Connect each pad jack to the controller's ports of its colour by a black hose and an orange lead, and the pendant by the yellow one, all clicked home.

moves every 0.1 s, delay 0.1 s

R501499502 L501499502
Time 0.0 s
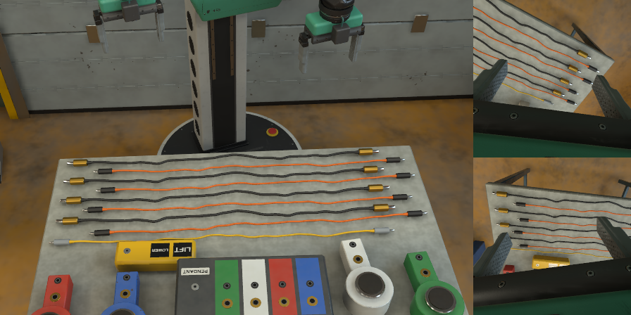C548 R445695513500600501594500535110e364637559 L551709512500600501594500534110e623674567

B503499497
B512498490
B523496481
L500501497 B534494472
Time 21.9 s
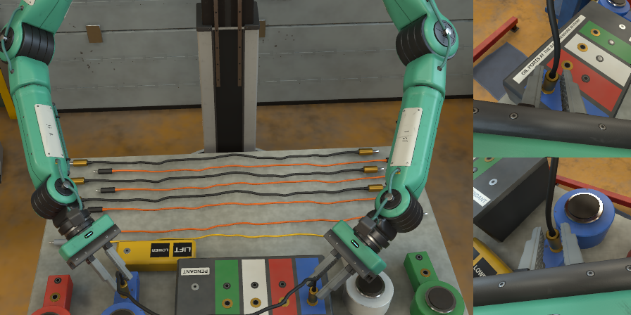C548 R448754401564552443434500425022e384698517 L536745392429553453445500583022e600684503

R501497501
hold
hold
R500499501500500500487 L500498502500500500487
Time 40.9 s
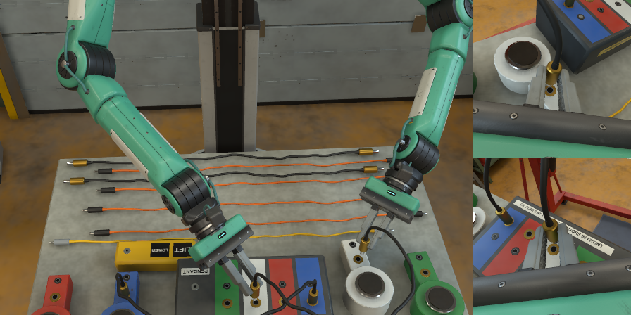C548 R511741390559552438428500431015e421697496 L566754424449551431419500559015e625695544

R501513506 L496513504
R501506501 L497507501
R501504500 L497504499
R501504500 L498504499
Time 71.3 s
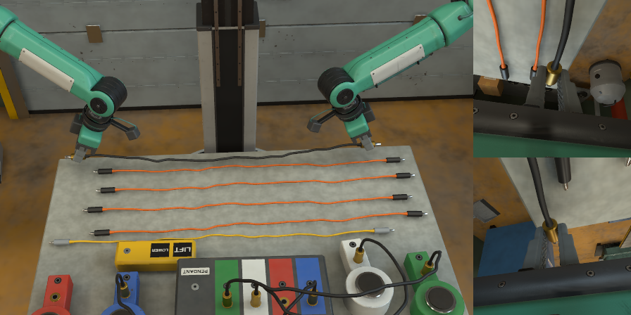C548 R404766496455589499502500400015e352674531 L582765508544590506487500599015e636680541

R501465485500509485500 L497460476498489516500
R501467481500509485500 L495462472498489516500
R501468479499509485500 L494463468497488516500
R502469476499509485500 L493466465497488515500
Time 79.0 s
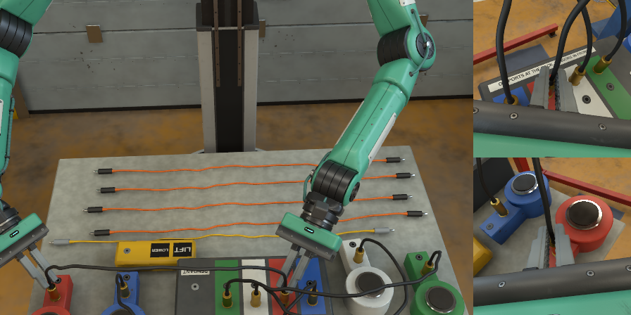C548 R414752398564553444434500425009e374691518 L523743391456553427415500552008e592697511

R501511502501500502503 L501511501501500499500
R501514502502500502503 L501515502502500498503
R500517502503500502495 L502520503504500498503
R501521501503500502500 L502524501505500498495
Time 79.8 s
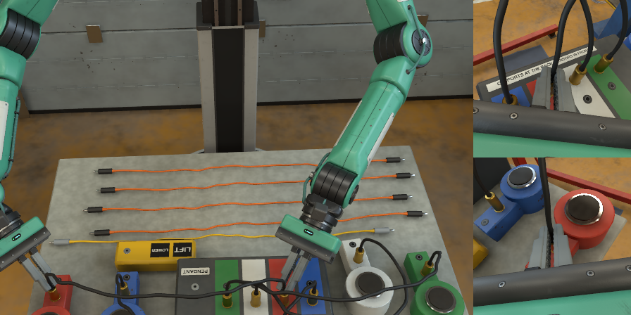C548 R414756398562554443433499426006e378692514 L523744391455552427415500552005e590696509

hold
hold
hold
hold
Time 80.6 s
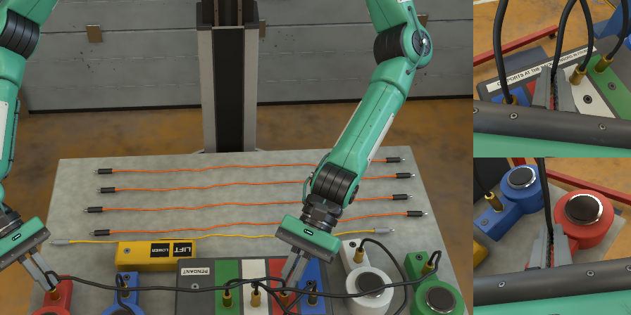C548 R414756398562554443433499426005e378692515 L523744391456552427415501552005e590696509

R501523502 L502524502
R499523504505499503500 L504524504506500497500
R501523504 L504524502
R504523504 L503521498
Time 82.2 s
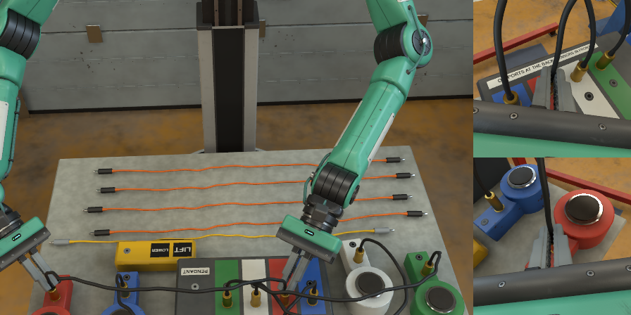C548 R414756398562554443433499425005e378692514 L524746391456553427415501552005e590696509

L502525500
L499525499
L496525499
L498525499
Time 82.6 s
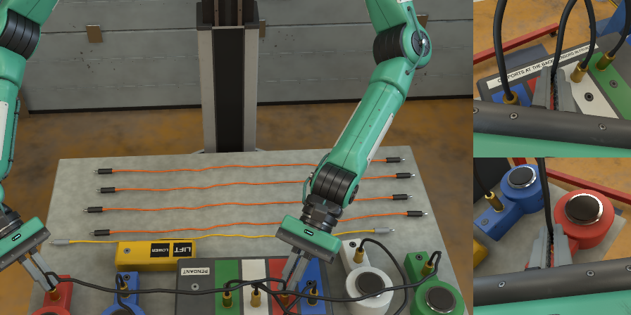C548 R414756398562554444434499425005e378692514 L523746391456553427414501552005e590697509

L500525500
hold
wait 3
R502514501502499501500 L500516500504500498500
R502506501501499500500 L501508501502500499500
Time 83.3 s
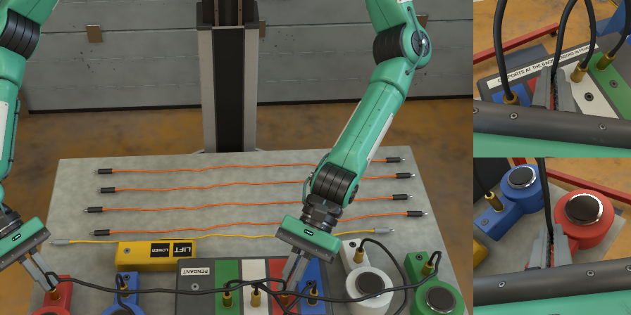C548 R414756398562554444434499425005e378692514 L523746391456553427414501552005e589697509

R502501500501500499500 L500502501501501500500
R501498501 L501499501500500500500
R502497502500500500500 L500498501500500500500
L500498501
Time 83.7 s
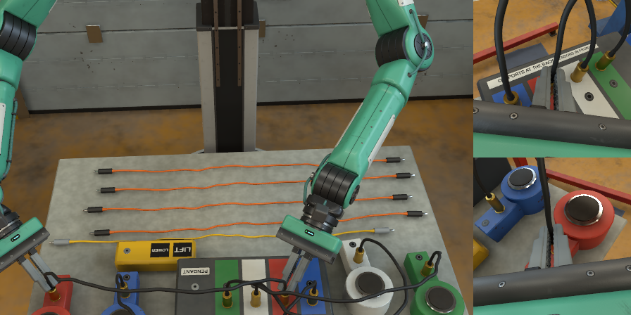C548 R414755398563553444434500425005e376692516 L524745391456553428415500552005e591698511

R501497501
hold
R502497501499500500516 L500498501499500501516
hold
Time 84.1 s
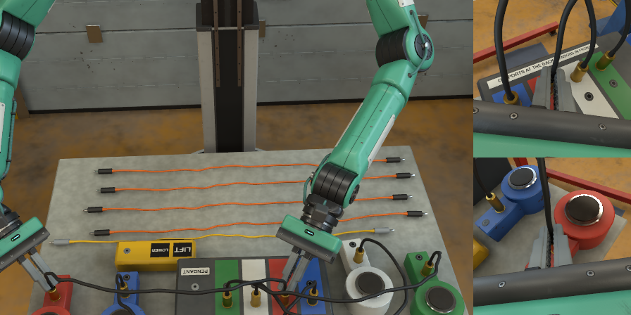C548 R414755398563554444434500425005e376692517 L524745391456553428415500552005e592698511

hold
hold
R500500504 L502500503
R496495514 L510496514501500499500e514499506
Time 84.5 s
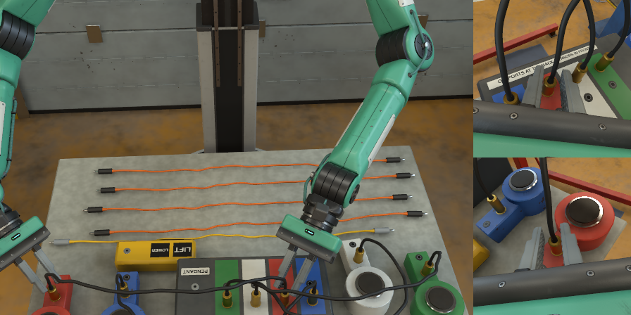C548 R414755398563553444434499425021e375692517 L523745391456553427415500552021e592698511

R492490524501499502500 L518493526502501497500
R494490526503496508500 L524493532504504492500
R499492523505494513500 L527495532506508487500
R503495518506493516500 L529497528508509485500
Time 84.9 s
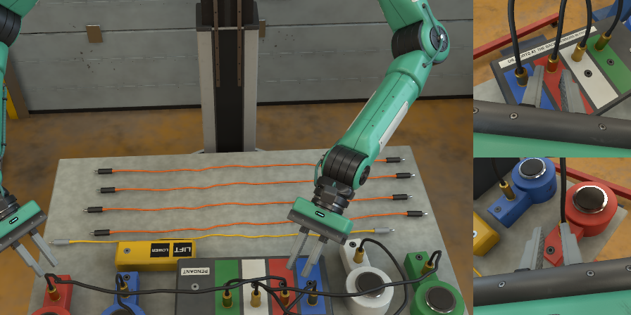C548 R411752407561560447437496423021e367688523 L531742402458559431417505555021e601697517

R505498517506493516500 L530500527509509485500
R507498517506493516500 L530501527509509484500
R507498519506493516500 L531501527509509484500
R507498519506494516500 L531502528509509484500
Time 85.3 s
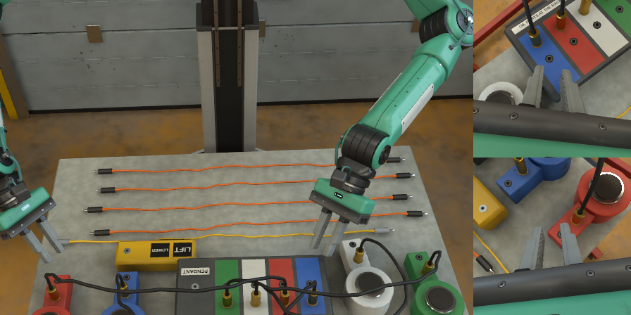C548 R413751414549577459447489416021e359678522 L543742413465576445427515567021e615688518

R508499519506494516500 L532503527509508485500
R508500518506493517500 L531504526509508485500
R509501517507493517500 L531504525509509484500
R509501517507493516500 L532505524509509484500
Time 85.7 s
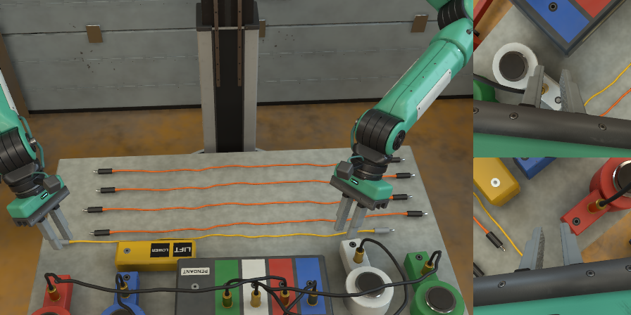C548 R416751422531590469458484411021e358672519 L556744425478589460441520578021e623680520

R509502517506493516500 L531506524509508484500
R509503517506493516500 L531507525508508484500
R509503517506494516500 L531507525508509485500
R509503517506494516500 L532508524509509485500
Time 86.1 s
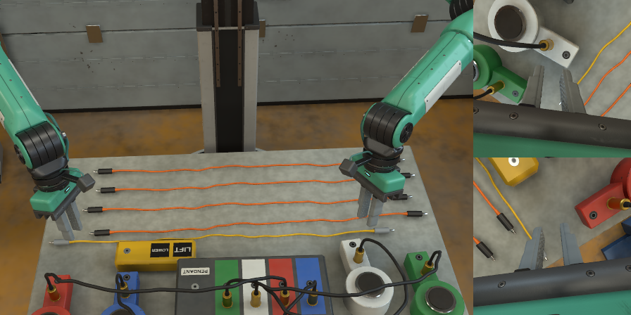C548 R419752429511597480472483406021e360671514 L569746435495596473456522587021e628675521

R508504516506493517500 L531509523509508484500
R508505515506493517500 L530509523508508484500
R508506516507494516500 L530510523509508484500
R508507516507494516500 L530511523509508484500
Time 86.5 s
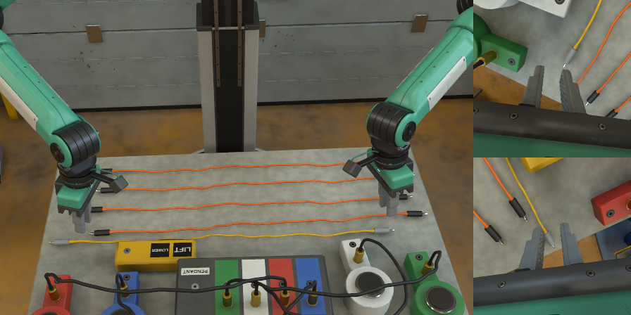C548 R422754435488599488485486402021e366672508 L582751445515598485473518594021e631671522

R508507515506493516500 L530512522508508484500
R507509515506493516500 L530513522508509484500
R506510514506494517500 L529514521509509484500
R505512512506494517500 L527517520509508485500
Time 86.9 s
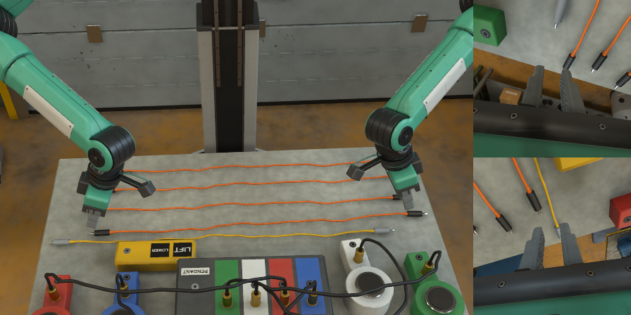C548 R425758441465594494497492400021e374675501 L595756455536593495489510599021e632670522

R504513510506494515500 L524519518508507486500
R502512507504495511500 L517517513505506489500
R501510504502497506500 L509513507503504494500
R500505503 L503507504501501497500
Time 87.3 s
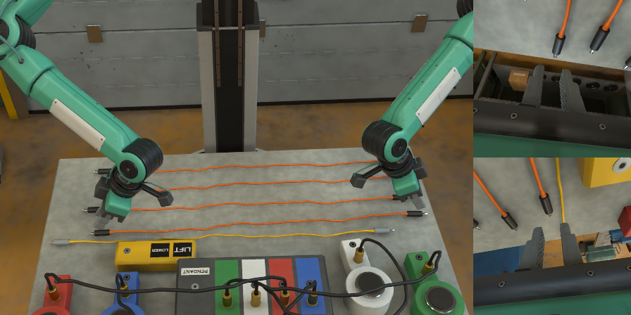C548 R427763444448585496506499400021e384679496 L604764461552585499500501600021e631672522

R499502502500500501500
hold
hold
hold
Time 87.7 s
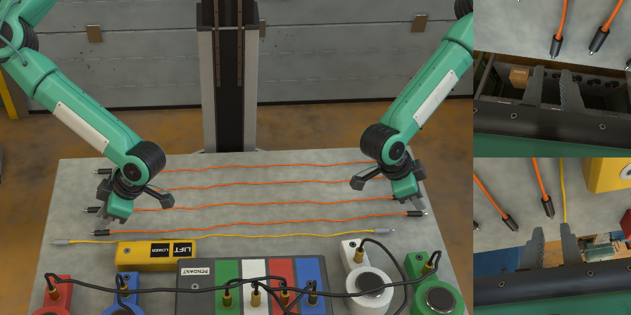C548 R427764445447585496506500400021e385680496 L605765461553585500500500600021e630673522

R500499501
R499499501 L499499501
R498500501 L498499501
hold
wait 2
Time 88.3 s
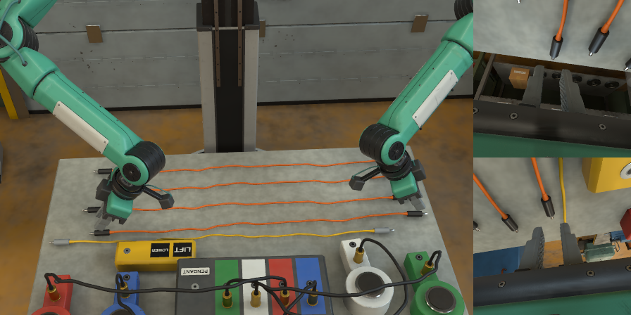C548 R426764445447585496506500400021e385680496 L604765461553585500500500600021e630673522

R499508502500498500500 L499509501
R498517502500497500500 L498519501
R498521502 L499521501
R499518501 L499518500
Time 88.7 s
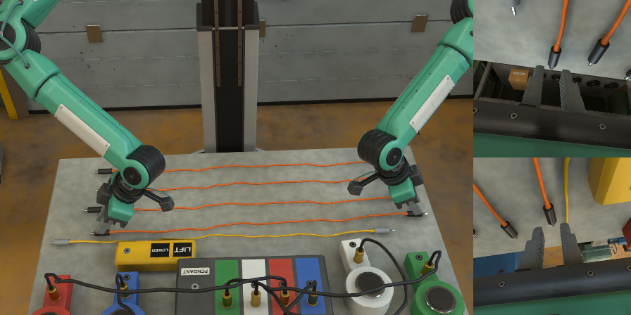C548 R426769445447585495509500400021e386681496 L604771461553585500500500600021e628675521

R499513501 L500513501
R500509501 L500508502
R500504502 L500504501
R500501502 L499502501
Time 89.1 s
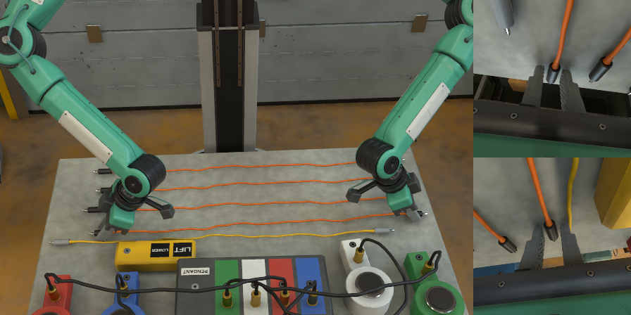C548 R426775445447584495509500400021e388684497 L604776461553585500500500600021e626678521

hold
hold
R499501500500500499479 L499501501500500501479
hold
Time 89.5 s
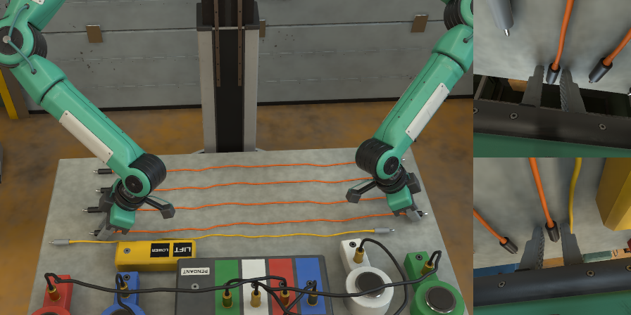C548 R426775445447585495509500400022e389684497 L604776461554584500500500600021e625678520

hold
hold
hold
hold
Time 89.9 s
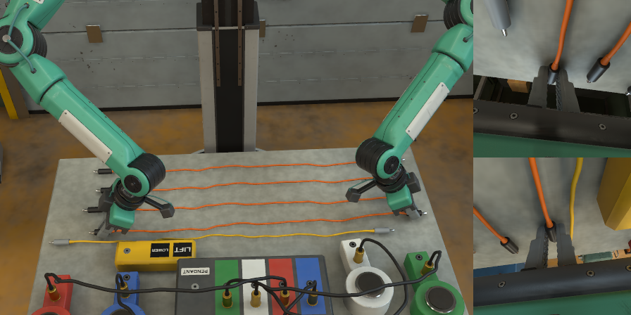C548 R426775445447585496509500400012e389684497 L604776462553585500500500600011e625678520

hold
R501486499499500498500 L499488499499499502500
R504471498498501496500 L498475499498498505500
R509462497497504490500 L498469499496497509500
R514461498496506486500 L496470501495495514500
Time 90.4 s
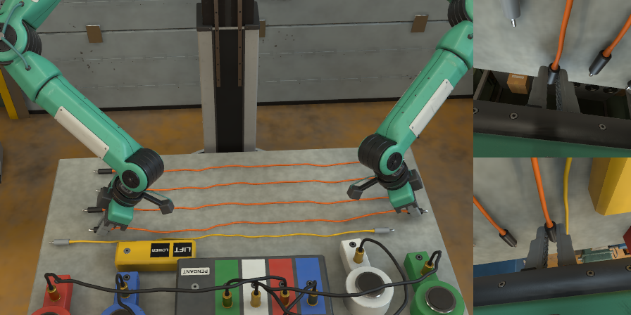C548 R427769444450586495508499400012e385681497 L603771461550586500498501600011e628676522

R519461495495506484500 L494471500495495516500
R523465493495506483500 L493472498495495517500
R526469490495506483500 L491473496494494517500
R528471488495506483500 L490474495494494517500
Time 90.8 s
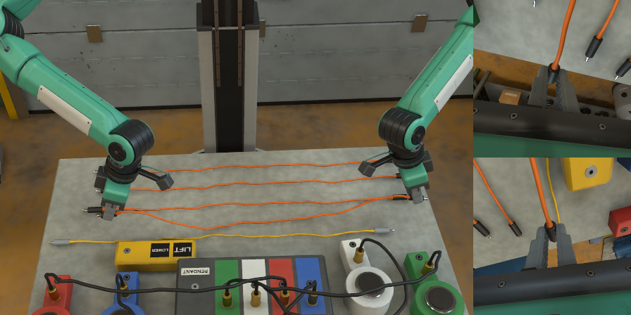C548 R435754442470595492498492400012e377676499 L601759460530595496490508599011e637668529

R531474487495506483500 L488475495495495517500
R533476487495506483500 L486475495495495517500
R534478487494506483500 L484476494494494516500
R535480486494506483500 L483478493494494516500
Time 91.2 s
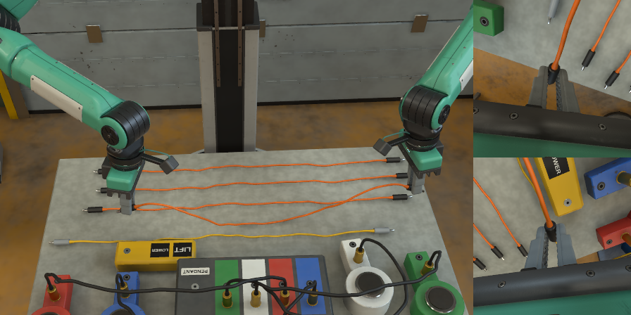C548 R448742437494599488487487402012e376674499 L596748458507599489479512597011e643662535

R536483485495506483500 L481480492494495517500
R536485483495506483500 L480481491494495517500
R536487483495506483500 L478484489495494517500
R537489482494506483500 L476488488495494517500
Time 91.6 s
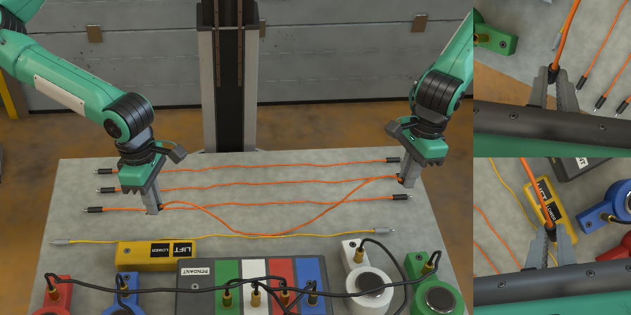C548 R464735430517596480474485405012e379677498 L589740454484597480468515594011e646660540

R537491481494506483500 L475493487494495517500e497505498
R537492481494506483500 L475497486494495517500
R537495480494506483500 L475502485494495516500
R537497479495506483500 L476508485494494516500
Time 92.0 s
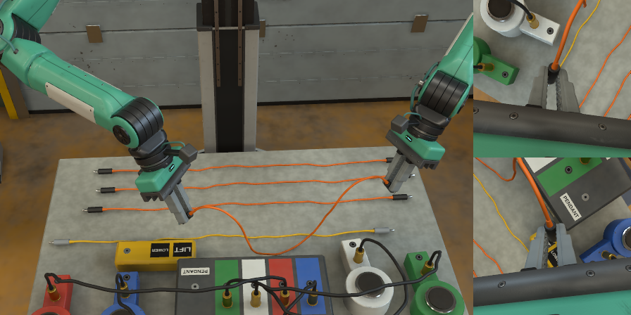C548 R480731422538588471462486409012e386682497 L578737447463588470457512589011e645662540

R536501479495506483500 L479513485494494516500
R535504478494507483500 L482516486494494517500
R533509477494507483500 L484519487494495517500
R531513476494506483500 L486521488494495516500
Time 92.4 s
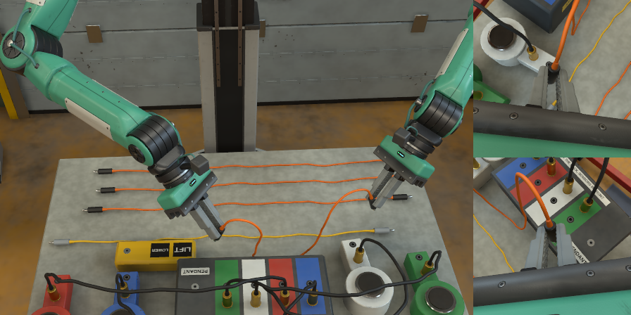C548 R496731413555573461451491413012e396690498 L570742440446574459447508584011e641670540

R527519476494506483500 L488523488494494516500
R523523477495506484500 L490523489495494515500
R514522483496504490500 L492521491496496510500
R507516490498502496500 L494515493
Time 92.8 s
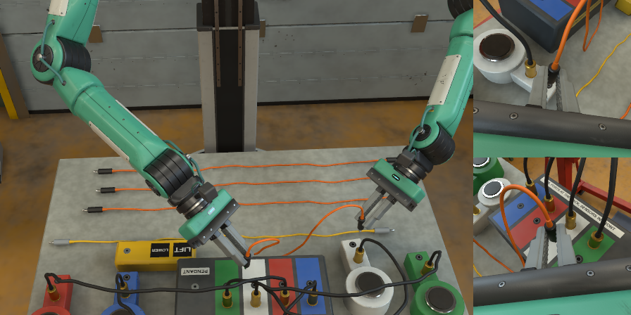C548 R509739402568555451442499418012e410697499 L565752435435556449439501579011e632686543

R501509496 L496507497
L497501500
R499499501
hold
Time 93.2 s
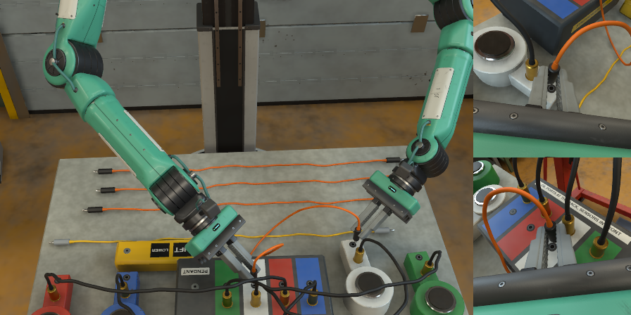C548 R511744399569552449441500419012e414698498 L564757432434552447438500578011e628691543

hold
hold
hold
R498498502
hold
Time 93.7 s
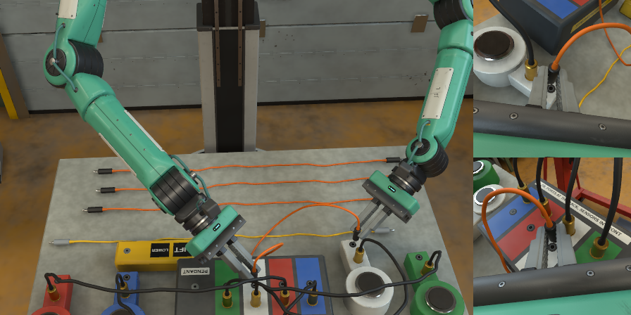C548 R511744399569552449441500419012e414698498 L563757432434552447438500578011e628691543

hold
hold
R500504505 L500503503501500500500
R501508507501500501500 L500507505501500499500
R501508506 L498508504501500499500
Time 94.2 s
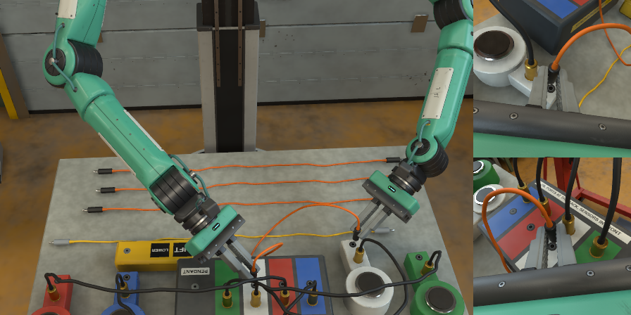C548 R511745400569552449441500419012e414698498 L564757433434553447438500578011e628691543

R501505502 L497506502
R501505501 L497504500
R501504500 L497504500
R500505501 L498505500
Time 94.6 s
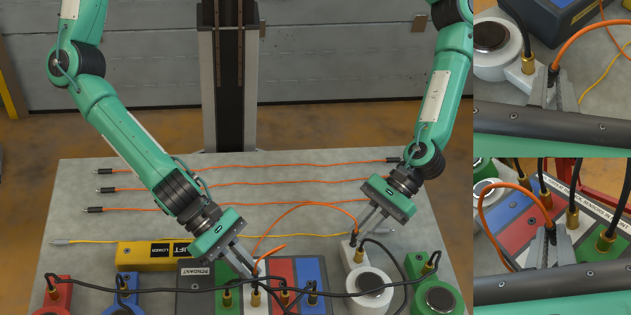C548 R512748401568553450441500419012e416699499 L563760433434554448438500578011e626692543

R499507502500501500500 L499507501500499499500
R500509501501504501500 L499510501501496499500
R500510502502507501500 L499511501501493499500
R500511502502509502500 L499512501501491498500
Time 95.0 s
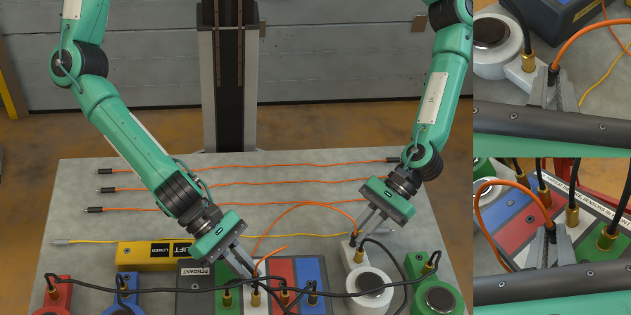C548 R512750400567553448439500421012e417699499 L563762433435554446436500577011e625693543

R500511502502507502500 L499512501502492498500
R500511502502497502500 L499511501502502498500
R499512502503488501500e494484482 L499512501503512498500
R499512502503490502500e496488486 L498512501502511498500
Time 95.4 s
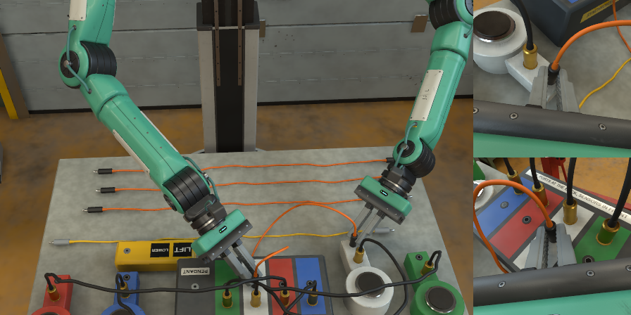C548 R512751400563553443434499425012e419701501 L563763433440554441431501572011e626693543

hold
hold
hold
R500512502503507503500 L500512501503492497500
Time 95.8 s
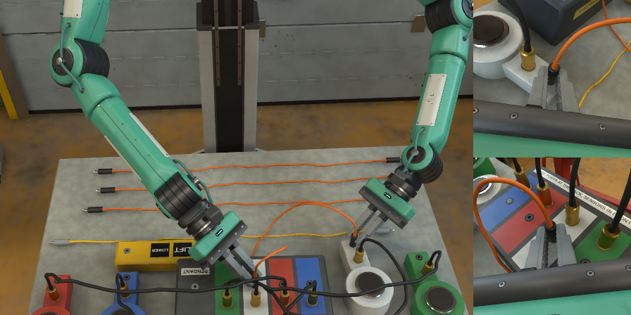C548 R512751401568553449440499420012e418698498 L563763433435554447437500578011e624694542

R500512503503512502500 L500511501503487498500
R500512503503503502500 L500511501502496498500
R500511502503490502500 L500511501502509498500
R499505502502490501500 L499505501501510499500
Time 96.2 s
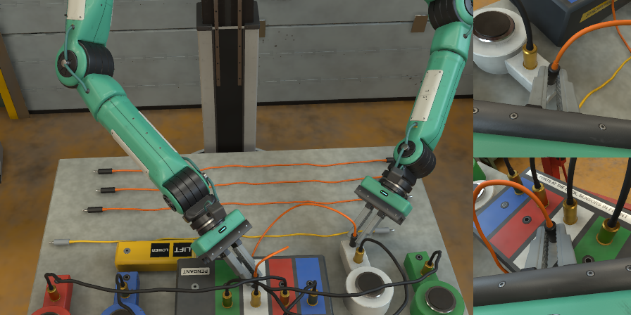C548 R512751400563553443433499426012e419701500 L563763433440554442431501572011e626693542

R499499502501496500500 L499499500500505500500
R499498502500499500500 L500498501499501500500
R500497502 L500497501499500500500
hold
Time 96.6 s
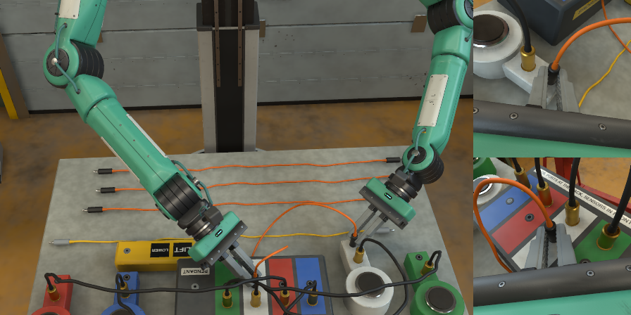C548 R512751401568553450440500420012e415697497 L563763433434554448438500578011e625694542

hold
hold
R499497502499500500510 L499497500499500500510
R499497502499500500506 L499497500499500500506
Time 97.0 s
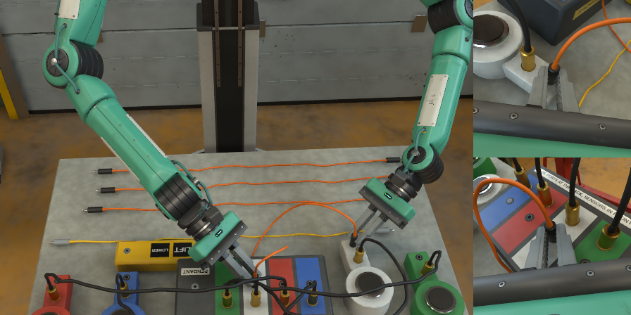C548 R512751401568553450441500420012e415697497 L563763433434554448438500578011e625694543

hold
R499500502
R498499502 L500499502
R492489508 L506490508
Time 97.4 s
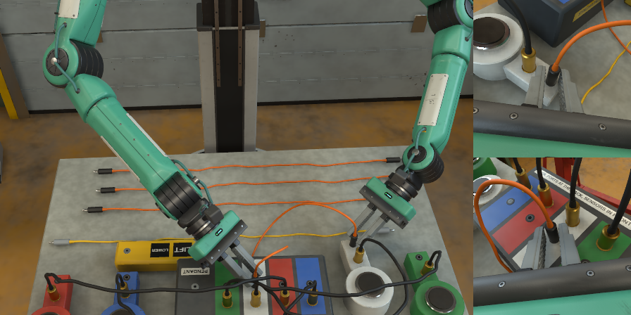C548 R512750401568553449441500420018e415696497 L563762433434554447438500578017e625694543

R485478515501499501503 L512480514501500499503
R481468521503497507500 L513474516503502493500
R480463524504495513500 L510473514504504487503
R478464524505494516500 L509474512505506485500
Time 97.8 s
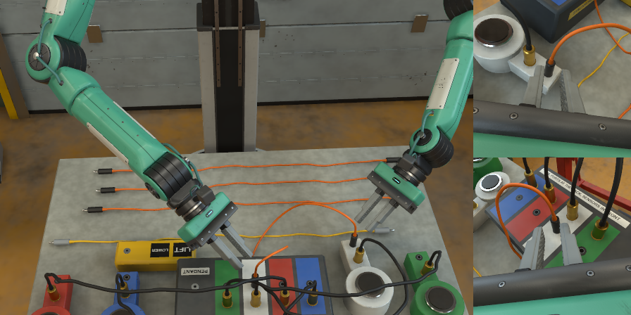C548 R506740407566559452443497418021e405695499 L568754438437559450439502579022e633686545

R475469526506494516500 L508477512506506484500
R472474529506494517500 L507477513507505484500
R469479532506494517503 L507476515507505484500
R466487533506494517500 L508478517506505483500
